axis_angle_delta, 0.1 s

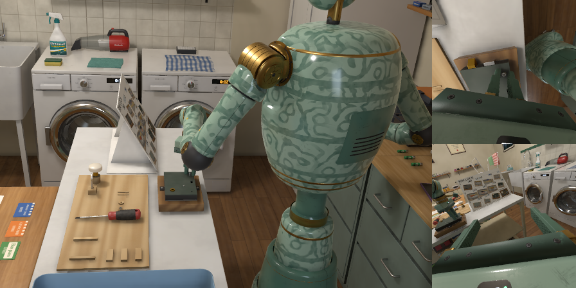R 332 -237 196, 80 58 -14, 58 -81 -1, 110. L 365 241 71, 0 1 -100, -77 -64 -1, 16. Base. Camera -981 1098 910, 74 -53 -41, -56 -83 6

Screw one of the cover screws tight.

right position: 0.0 0.0 0.0
left position: 0.0 0.0 0.1; rotation: 0.00 0.00 1.00 27.8
